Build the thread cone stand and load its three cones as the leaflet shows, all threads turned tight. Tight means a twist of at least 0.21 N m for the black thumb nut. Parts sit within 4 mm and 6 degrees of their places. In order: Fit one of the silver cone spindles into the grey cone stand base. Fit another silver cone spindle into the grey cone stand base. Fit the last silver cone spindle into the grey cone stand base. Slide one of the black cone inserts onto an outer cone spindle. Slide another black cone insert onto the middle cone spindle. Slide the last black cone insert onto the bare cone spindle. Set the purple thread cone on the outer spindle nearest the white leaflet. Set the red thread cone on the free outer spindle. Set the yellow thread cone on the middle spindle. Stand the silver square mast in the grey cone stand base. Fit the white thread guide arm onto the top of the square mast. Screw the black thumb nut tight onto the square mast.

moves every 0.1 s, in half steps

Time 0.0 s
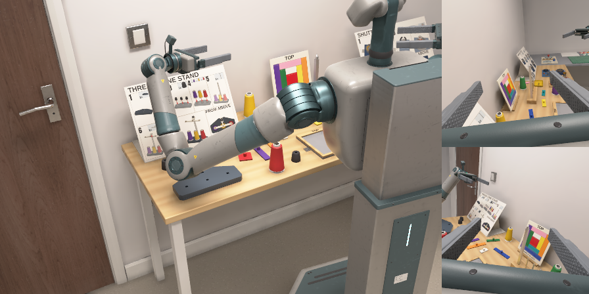C532 R652657679406509532532496595128e731730630 L488657669578509562562497422128e456716579

R501498497500500500460 L501498497
R496502509498504497460
R485510527497508490460
R473520553492514482460
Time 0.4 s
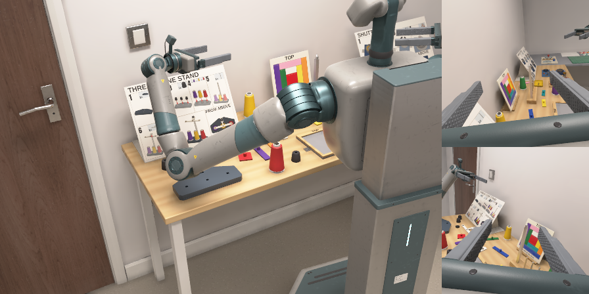C532 R651658680406510533533496594088e732728630 L488656669578509562562497422128e456716579

R460530576490522474460
R452536592484526468460
R446540603482530464472
R449540601480530465500
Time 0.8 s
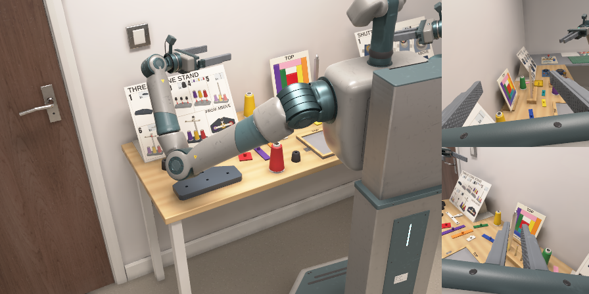C532 R643663695415530543544498590021e740715637 L488656669578510562562497422128e456716579

R454536593482528469500e539362568
R462532582484526472500e518380571
R466532577483526475500e490410582
R465536575483524475500e449454601
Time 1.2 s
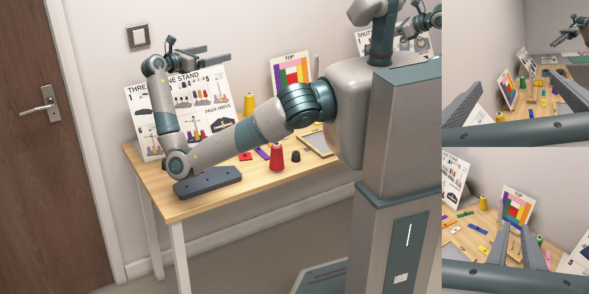C532 R637668707425545549554499584021e744695647 L488656669578510562562497422128e456716579

R462540575482524476500e418484614
R453554578479526475500e404492618
R445572578478526474500e397496610
R441594571478526474500e399508593
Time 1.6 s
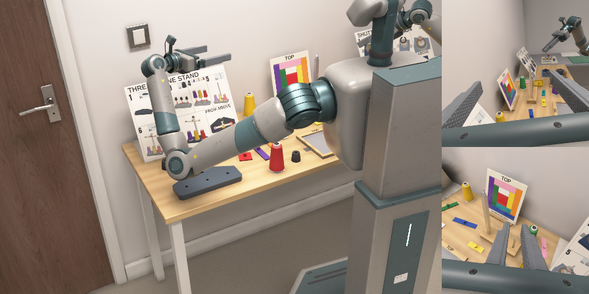C532 R630677719439559552565500576021e732693664 L488657669578510562562497422128e456716579

R442612559479524475500
R445628541482520480500
R448636525485516486500
R453642511487512489500
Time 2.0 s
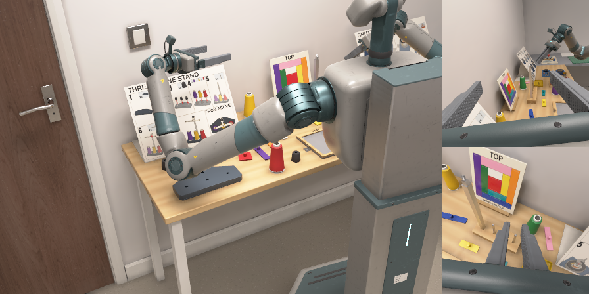C532 R620697728453572551573500568021e718698673 L487657669578510562562497422128e456716579

R457644502491510492500
R459642496492508493500
R461636492494508494500
R466618494494506494500
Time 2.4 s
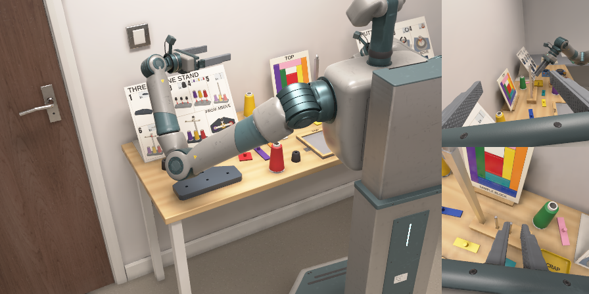C532 R614719728458576549576500565021e712709671 L487657669578510562562497422128e456716579

R474594492495504496500
R484560496
R493532495
R498512497500502500500
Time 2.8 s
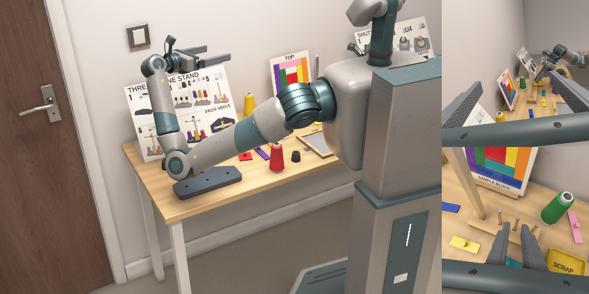C532 R611729727459577549577500564021e710715669 L487657669578509562562497422128e456716579

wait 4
R502498499
hold
R503496498
hold
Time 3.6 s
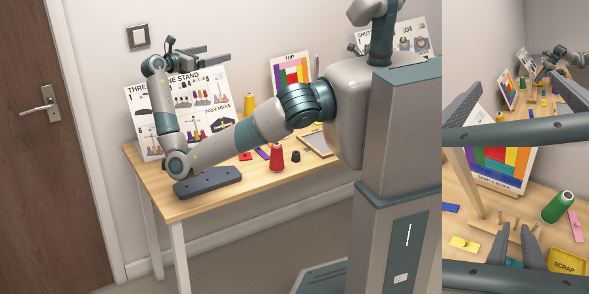C532 R611729727460577549577500563021e709715669 L487657669578509562562497422128e456716579

hold
hold
R496514509
R490530519
R480548530
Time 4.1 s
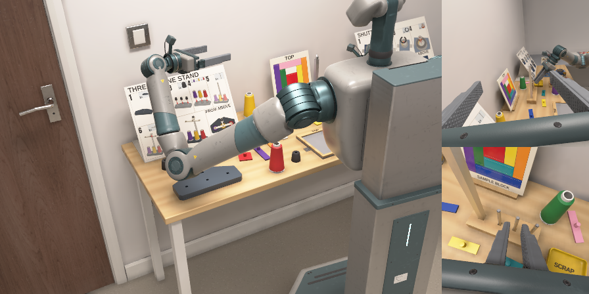C532 R611730728460577549577500563021e709716669 L487656669578509562562497422128e456716579

R476556535
R476554535
R479546528500500500500
R487530517
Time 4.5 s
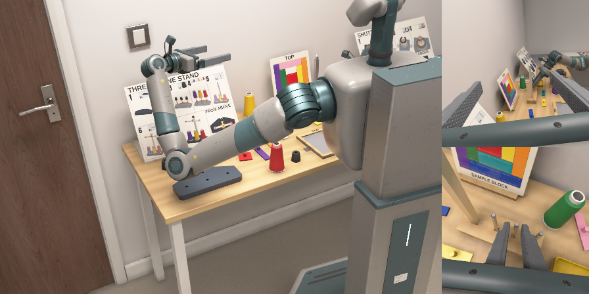C532 R607739733460578549577500563021e705720668 L487657669578509562562497422128e456716579

hold
R499504503
R500500500500500500479
hold
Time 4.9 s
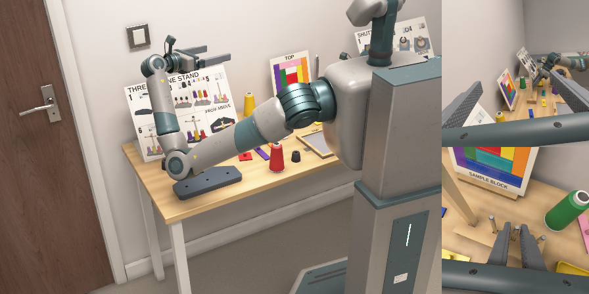C532 R606741735460578549577500563008e704721668 L487657669578509562562497422128e456716579

hold
hold
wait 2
R502474499
R502450499
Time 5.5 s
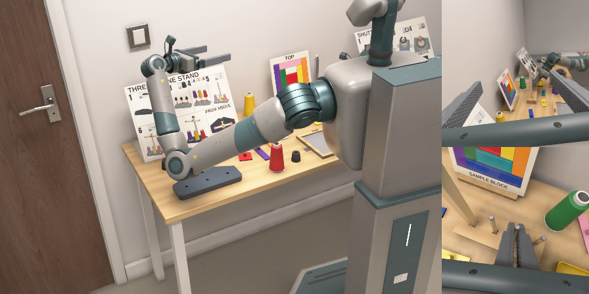C532 R606741735460578549577500563006e704720668 L487657669578509562562497422128e456716579

R502422499
R502410496
R507410484
R513416467
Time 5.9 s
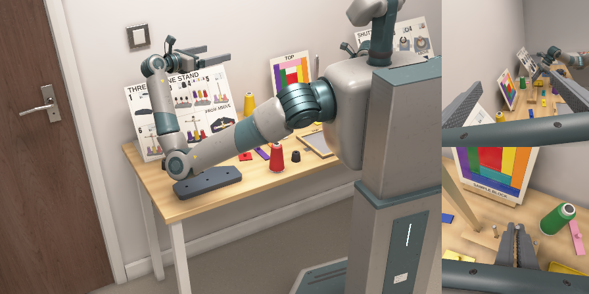C532 R606729734460578549577500563006e703715673 L487657669578509562562497422128e456716579

R522424439
R532430419
R533440417
R529454426
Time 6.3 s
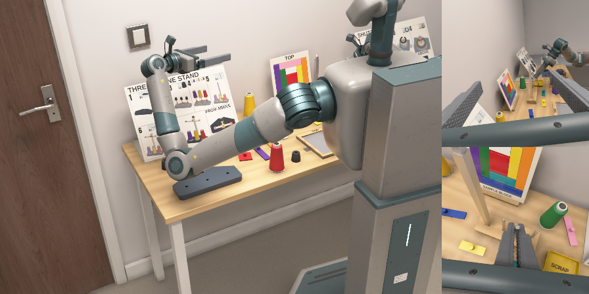C532 R609718724460577549577500563006e706711674 L487656669578509562562497422128e456716579

R519470450
hold
hold
hold
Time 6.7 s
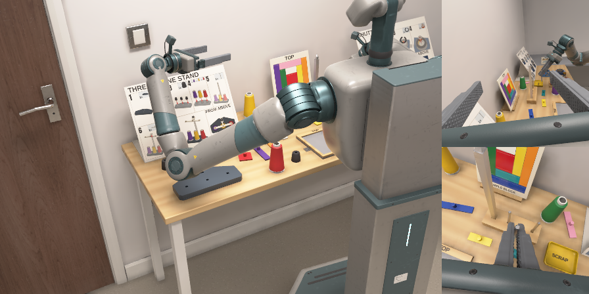C532 R612714718460578549577500563006e708709674 L487657669578509562562497422128e456716579

hold
hold
B496504506
B488511517
B479520530
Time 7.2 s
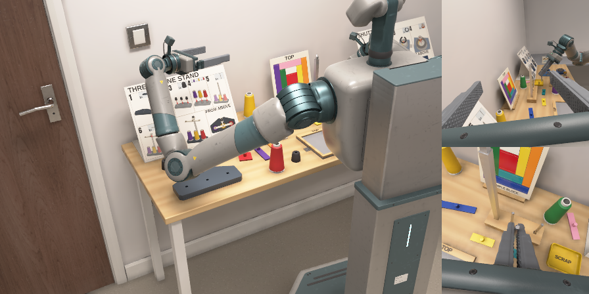C532 R610715718459578548576501564006e705709674 L486657667578510562563497422128e455716573

B471528541
B464534551
B457539559
B453542566
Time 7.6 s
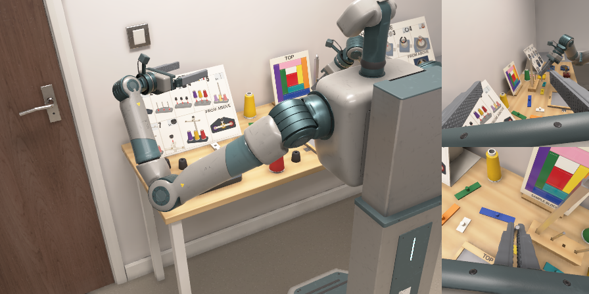C532 R577714697453578541566500575007e679709668 L462657628567510573574497433128e446716534

B450545570
B448545572
B448545572
B451543569
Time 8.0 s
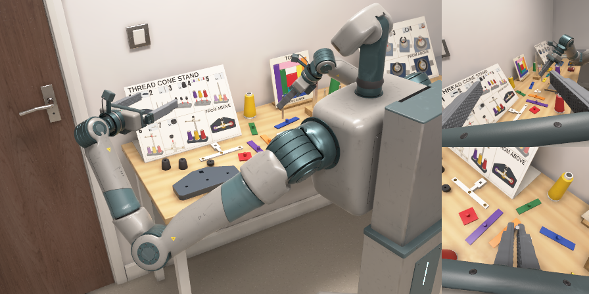C532 R539714662445578531550500587007e645709655 L440657571551509585586497449128e444716476

B456540563
B461536555
B468530546
B476523536
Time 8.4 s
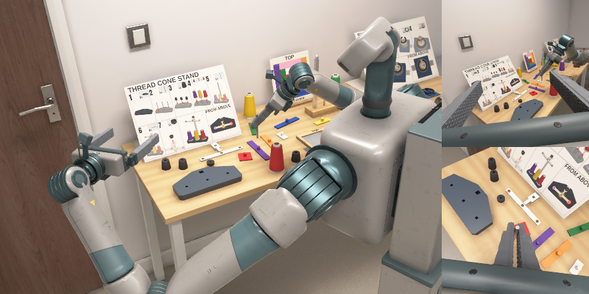C532 R514714628441578522535500594007e620709639 L432657523536509593593497464128e450716430

B484515524
B493507511
hold
hold
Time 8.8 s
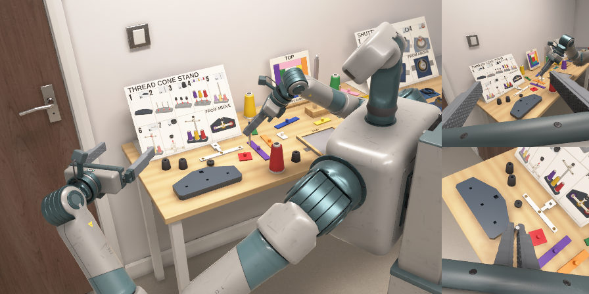C532 R508714619440578519531500595007e613709634 L431656510532509594595497468128e453716418

hold
hold
hold
hold
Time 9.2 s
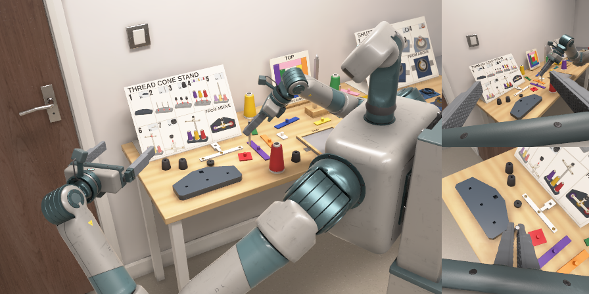C532 R508714620440578519531500595007e613709635 L431657511532509594595497468128e453716418

hold
R499490494500508500500 L503498501
R495482482500516500500
R488470470500528500500e422484501
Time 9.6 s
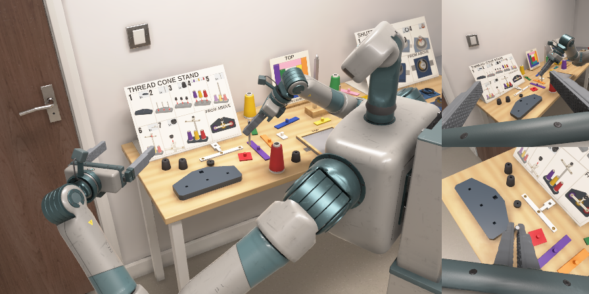C532 R508714619441578521533500594007e611709635 L431656511532509594595497468128e453716418

R481464463500536500500e401468504
R477462460500544500500e385454504
R472470459500548500500e374450498
R466488462500548500500e381450494
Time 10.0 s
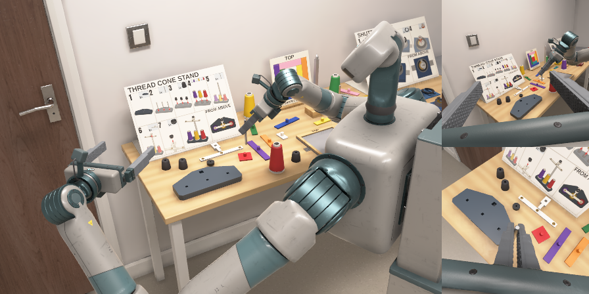C532 R504709613446578533552500585007e595704635 L431657511532509594595497468128e453716418

R459510468500546500500e399446496
R453540479500542500500e422450496
R448566490500536500500e440456495
R447590500500528500500e464464502
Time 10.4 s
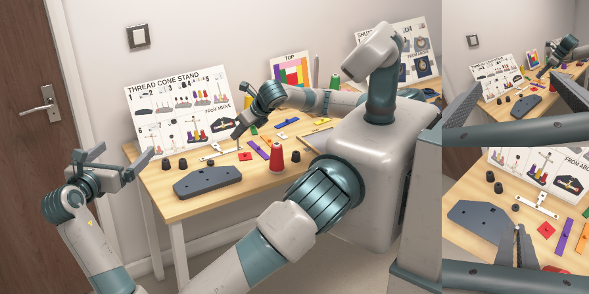C532 R498711609455578543569500572007e581696634 L431657511532509594595497468128e453716418

R449600511501520502500e478462506
R457592513501512502500e485464506
R469576513498508501500e493468508
R480548509e496480505
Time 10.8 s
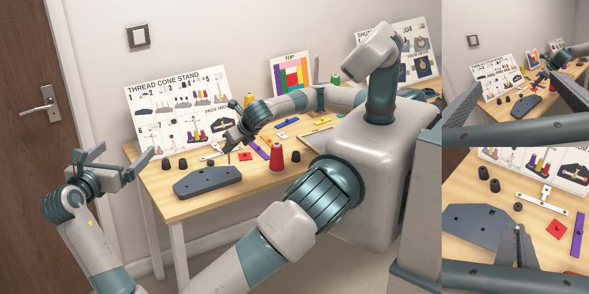C532 R490726611460577549577499564007e577691635 L431657511532509594595497468128e453716418

Re500488504
hold
hold
hold
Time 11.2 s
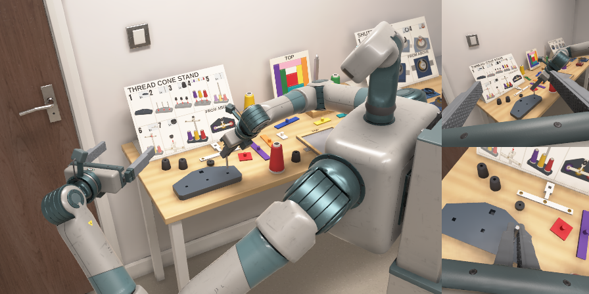C532 R488731611461578549578500563007e577689635 L431657511532509594595497468128e453716418

hold
R503518501501500502500e500496500
R502534503e505492504
R502544503e504496502
R502542503
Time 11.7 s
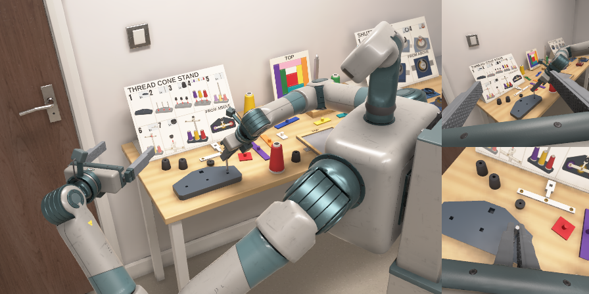C532 R488735612460578549578500563007e578688636 L431657511532509594595497468128e453716418

R503540501
R503538501
R503530501
hold
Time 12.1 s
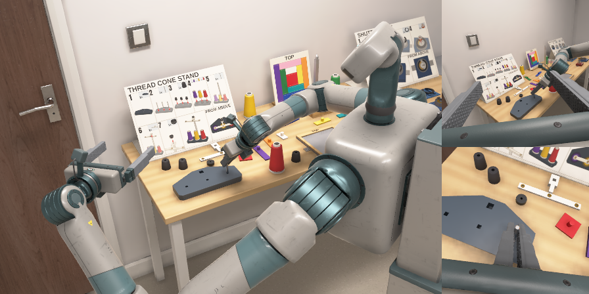C532 R488741612460578549578500563007e578691635 L431657511532509594595497468128e453716418

hold
hold
hold
R503506501500500500520
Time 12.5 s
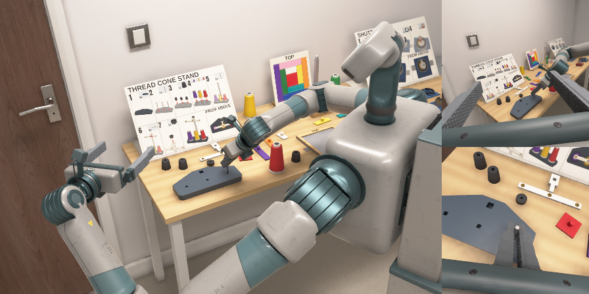C532 R488741612460577549578500563007e579691635 L431657511532509594595497468128e453716418

hold
R503502501500500500500
hold
R505494497
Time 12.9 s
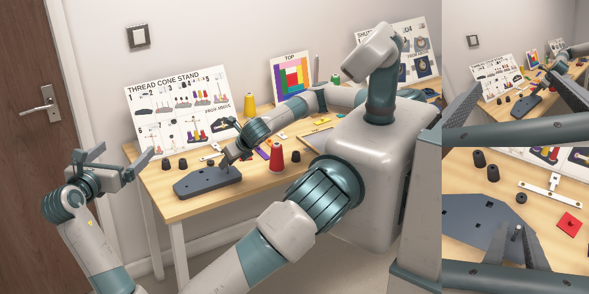C532 R488742612460577549578500563027e579691635 L430657511532509594595497468128e453716418

R511478487
R521458476e487464505
R529430462e475418512
R536410458500502500494e464376514
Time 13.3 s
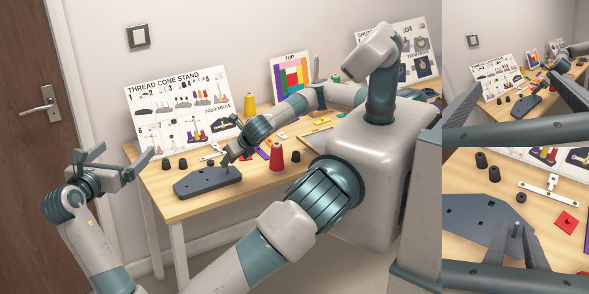C532 R490739610460577549578500563027e577687636 L431657511532509594595497468128e453716418

R532402468500506500500e463358512
R529408486500510500500e475376509
R536422514500512500500e506406515
R552438542500512500500
